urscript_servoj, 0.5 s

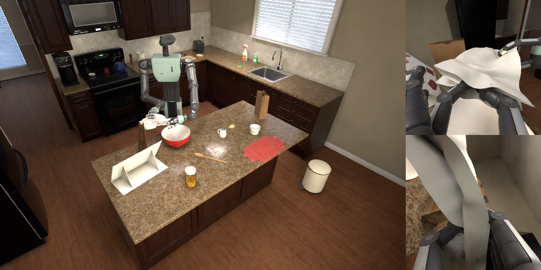R joints 16 7 -50 94 60 -20 15, 678 -99 1151, 98 -19 -1, -4 -25 97, 1, tips 0 -19 142, 23 -5 144, 0 -1 147, -23 -4 145. L joints 71 14 -77 18 -48 65 106, 754 67 1149, 20 -97 -16, -97 -17 -18, 0, tips 0 8 143, 23 -88 140, 0 -2 145, -23 -89 139. Torso joints 926. Base. Camera 2543 367 2303, -81 1 -59, 1 100 0
servoj([0.2840, 0.1214, -0.8676, 1.6439, 1.0507, -0.3455, 0.2592]) # right
rq_move(254) # right
set_thumb([0.000, -0.019, 0.142]) # right
set_index([0.023, -0.005, 0.144]) # right
set_middle([0.000, -0.001, 0.147]) # right
set_ring([-0.023, -0.004, 0.145]) # right
servoj([1.2414, 0.2487, -1.3433, 0.3077, -0.8394, 1.1370, 1.8448]) # left
rq_move(255) # left
set_thumb([0.000, 0.008, 0.143]) # left
set_index([0.023, -0.088, 0.140]) # left
set_middle([0.000, -0.002, 0.145]) # left
set_ring([-0.023, -0.089, 0.139]) # left
set_torso([0.926])
set_base([0.000, 0.000, 0.0000])

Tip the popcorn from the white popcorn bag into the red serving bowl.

servoj([0.2846, 0.1212, -0.8680, 1.6452, 1.0515, -0.3448, 0.2578]) # right
rq_move(255) # right
set_thumb([0.000, -0.012, 0.140]) # right
set_index([0.023, -0.008, 0.143]) # right
set_middle([0.000, -0.009, 0.143]) # right
set_ring([-0.023, -0.007, 0.143]) # right
servoj([1.2282, 0.1891, -1.2016, 0.2818, -0.9739, 1.0078, 1.7067]) # left
set_thumb([0.000, -0.017, 0.128]) # left
set_index([0.023, -0.079, 0.144]) # left
set_middle([0.000, 0.034, 0.118]) # left
set_ring([-0.023, -0.079, 0.145]) # left
